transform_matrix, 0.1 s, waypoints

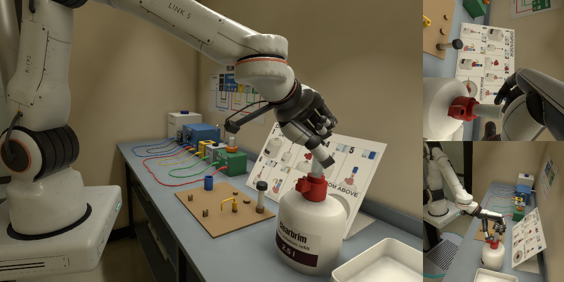R 700 -107 1016, 63 -26 -73, 38 93 0, 25, tips 24 34 155, 24 99 156, 9 62 105, -14 57 93, -30 55 85. Base. Camera 353 -560 1182, 17 96 -24, 99 -17 2
matrix: -0.678 0.378 0.631 0.700 0.275 0.926 -0.259 -0.107 -0.682 -0.002 -0.731 1.016; gripper: 0.025; thumb: 0.024 0.034 0.155; index: 0.024 0.099 0.156; middle: 0.009 0.062 0.105; ring: -0.014 0.057 0.093; little: -0.030 0.055 0.085
base: 0.000 0.000 0.000

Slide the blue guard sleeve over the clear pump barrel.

matrix: -0.677 0.378 0.631 0.695 0.275 0.926 -0.259 -0.106 -0.682 -0.002 -0.731 1.033; index: 0.024 0.098 0.156; little: -0.030 0.056 0.084
